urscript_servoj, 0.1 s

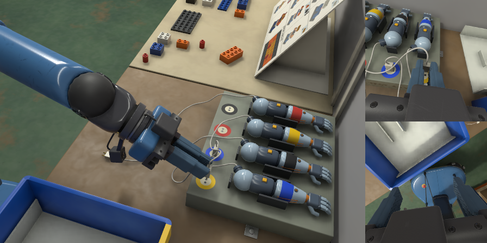R joints -36 21 95 0 -115 36, 458 59 175, 0 0 -100, 0 -100 0, 94. L joints 13 3 80 -24 -23 27, 619 378 85, 81 35 -46, 40 -92 0, 13. Torso joints 708. Camera 822 59 576, -44 55 -71, 75 66 5
servoj([-0.6283, 0.3626, 1.6509, -0.0001, -2.0113, 0.6284]) # right
rq_move(0) # right
servoj([0.2310, 0.0517, 1.4049, -0.4112, -0.4018, 0.4629]) # left
rq_move(221) # left
set_torso([0.708])

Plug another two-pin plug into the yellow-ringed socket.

servoj([0.2303, 0.0600, 1.3691, -0.4378, -0.3797, 0.4921]) # left
rq_move(255) # left
